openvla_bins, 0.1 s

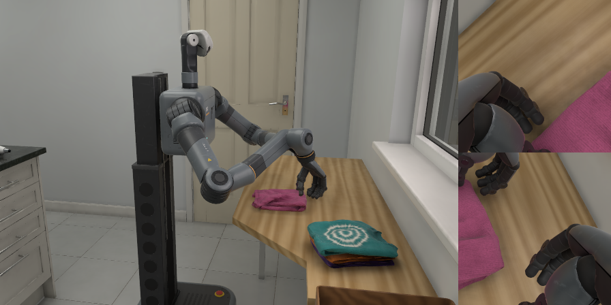R 287 149 1441, -23 96 14, 87 14 46, 30, tips 17 23 123, 26 70 125, 6 71 125, -15 70 121. L 316 156 1646, -35 89 30, -92 -39 9, 30, tips 17 -23 123, 26 -70 125, 6 -70 125, -15 -70 121. Base. Camera 614, 0 -97 -26

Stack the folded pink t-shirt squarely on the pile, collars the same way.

128 128 128 128 128 128 80 128 128 128 128 128 128 128 128 128 128 128 128 127 129 129 128 128 128 80 128 128 128 128 128 128 128 128 128 128 128 128 128 128 128
